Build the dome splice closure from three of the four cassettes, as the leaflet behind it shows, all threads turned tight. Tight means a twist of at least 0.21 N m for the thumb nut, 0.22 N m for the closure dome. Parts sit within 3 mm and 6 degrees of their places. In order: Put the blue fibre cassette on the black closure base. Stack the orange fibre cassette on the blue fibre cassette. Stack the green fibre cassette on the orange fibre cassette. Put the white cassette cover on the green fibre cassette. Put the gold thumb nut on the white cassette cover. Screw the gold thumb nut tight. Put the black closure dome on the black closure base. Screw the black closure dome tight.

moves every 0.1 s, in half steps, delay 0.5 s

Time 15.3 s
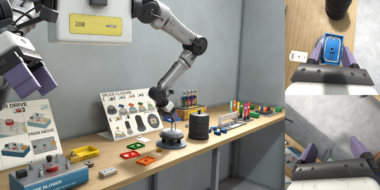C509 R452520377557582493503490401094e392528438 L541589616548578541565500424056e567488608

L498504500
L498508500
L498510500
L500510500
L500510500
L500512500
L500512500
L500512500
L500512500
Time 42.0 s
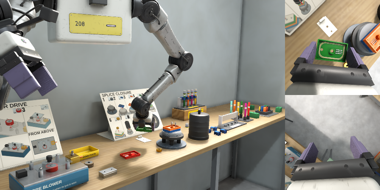C509 R452520377557582493503490401094e392528439 L505601610516578560597500474085e550508609

L532484504500554500500e516492493
L532486504500556500500
L534486504500556500500
L534488504500554500500
L534488504500554500500
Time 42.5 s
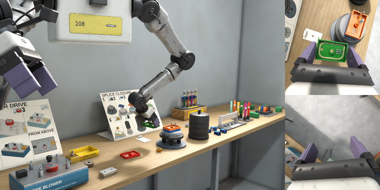C509 R452520377557582493503490401094e392528439 L512596611541578547576500434085e552506608

L534490504500554500500
L534492506500556500500
L532494504500556500500
L532494504500554500500
L534494504498554500500
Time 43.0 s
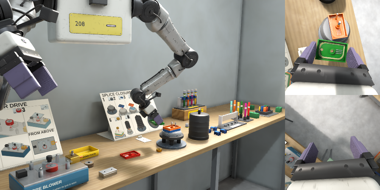C509 R452520377557582493503490401094e392528439 L521592612559578519531500405085e556503608

L534494506498556500500
L534496506500556500500
L532498506500554500500
L530498504500548500500e518486491
L526500505500544500500e515492489
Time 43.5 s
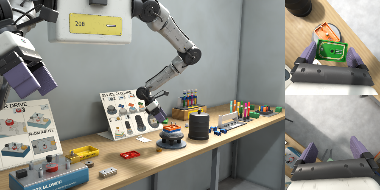C509 R452520377557582493503490401094e392528439 L530590613562578489481500402085e560499607

L522500505500536500500
L518500505500528500500
L512500503500518500500
L508500502500512500500
hold
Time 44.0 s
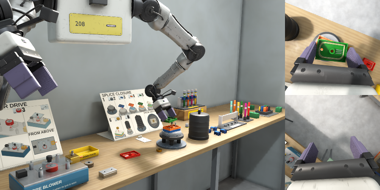C509 R452520377557582493503490401094e392528439 L538589615549578461438500421085e565494606

hold
hold
hold
hold
hold
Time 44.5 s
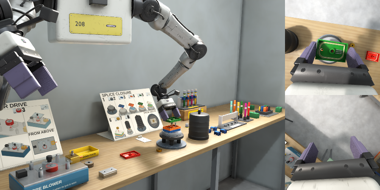C509 R452520377557582493503490401094e392528438 L542589616540578452424500435085e567492605

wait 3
L500502500
L498504500500502500500
L498506502
L500508502
L500512500
L500512500
L500512500
L500512500
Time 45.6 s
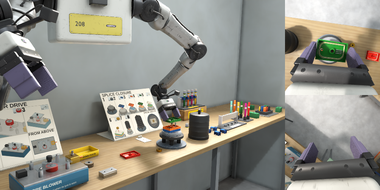C509 R452520377557582493503490401094e392528438 L542590616540578452423500436085e567492605

L500512500
L500512500
L500512500
L500512500
L500512500
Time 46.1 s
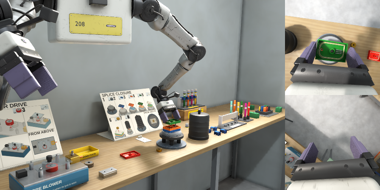C509 R452520377557582493503490401094e392528438 L542592616540578452423500436085e565494605

L500512500
L500510500
hold
hold
hold
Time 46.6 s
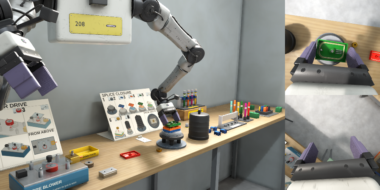C509 R452520377557582493503490401094e392528438 L542596616540578452423500436085e564497605

L500500500500500500510
hold
hold
hold
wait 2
L500494500
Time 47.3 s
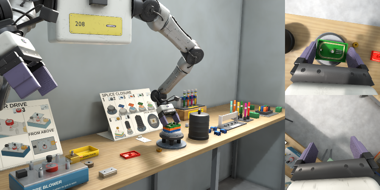C509 R452520377557582493503490401094e392528438 L542597616540578452423500436085e563498605

L500484500
L496474504500494500460
L489468511500484500460
L473476517500472500460
L459500524500458500460
L449520529500448500460
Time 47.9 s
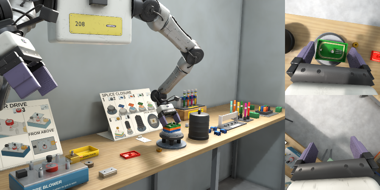C509 R452520377557582493503490401094e392528438 L542597616540578452423500436094e563498605

L448528533500446498463
L450528535500446498500
L450528535500446498500
L448528533500444500500e452536509
L448528533500444500500
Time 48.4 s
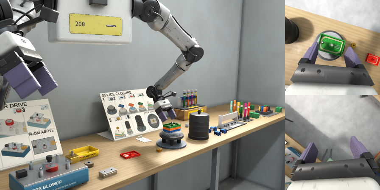C509 R452520377557582493503490401094e392528438 L537592619548578461437500422071e562496607

L446528533500446500500
L446526535502446500500
L446526535502446500500
L446526533500446498500
L446526533500448500500
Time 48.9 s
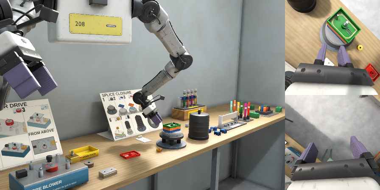C509 R452520377557582493503490401094e392528438 L524599628562577488481500402034e549506611

L449524529500452500500
L459520524500460500500
L467516520502468500500
L475512515502476500500
L484508509500484500500
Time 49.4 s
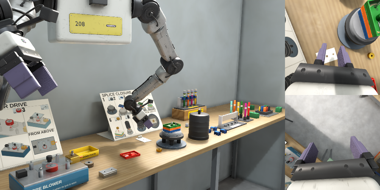C509 R452520377557582493503490401094e392528438 L510606636561577519530500405034e537513614

L490504505500490500500
hold
L500500500
hold
hold
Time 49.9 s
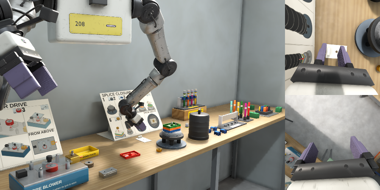C509 R452520377557582493503490401094e392528438 L499611642552576539560500420034e529515615

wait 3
L502508502
L504516504
L506530506
L506538508e485522485
L504540506e481524483
L502534502
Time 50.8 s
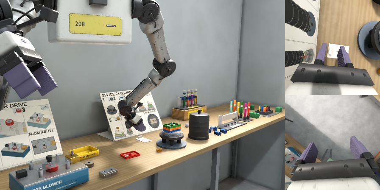C509 R452520377557582493503490401094e392528438 L498612643550576541564500423034e528515615

L500524500
L500516500
hold
hold
hold
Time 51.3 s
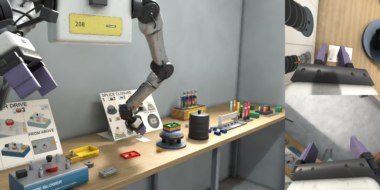C509 R452520377557582493503490401094e392528438 L500619644550576541563500423034e525520613

L502500502500500500473
hold
L500500500
hold
hold
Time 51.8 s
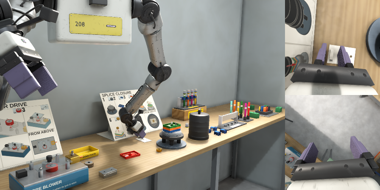C509 R452520377557582493503490401094e392528438 L499623644550576541564500423034e522522611

hold
hold
hold
hold
L500500500500500500497
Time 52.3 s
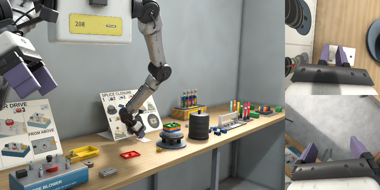C509 R452520377557582493503490401094e392528438 L500623644550576541564500423018e522522611

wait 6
L500488500
L500474500500498500500
L502450502500488500500
L502432500500474500500
L506422498498460500500
L510422493500450500500
L515430487500446500500
